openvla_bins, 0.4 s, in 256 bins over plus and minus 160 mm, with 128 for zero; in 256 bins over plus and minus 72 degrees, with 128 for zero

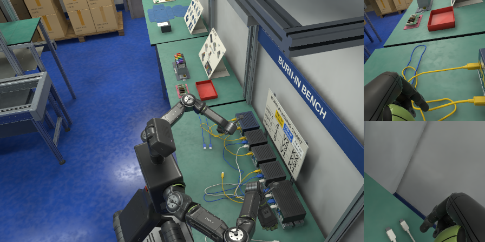R 426 495 1343, 23 64 73, 36 64 -68, 12, tips 15 28 124, 15 66 126, 6 43 74, -10 40 66, -21 39 60. L 304 71 1861, 36 49 79, 58 55 -60, 11, tips 14 -28 124, 15 -66 126, 6 -43 73, -10 -40 66, -21 -39 59. Base. Camera 1498, -8 -71 -70

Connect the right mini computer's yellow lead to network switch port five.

128 128 128 128 128 128 30 128 128 128 128 128 128 128 128 128 128 128 128 128 128 128 111 194 71 126 111 110 30 128 128 128 128 128 128 128 128 128 128 128 128 128 128 128 128 128 128
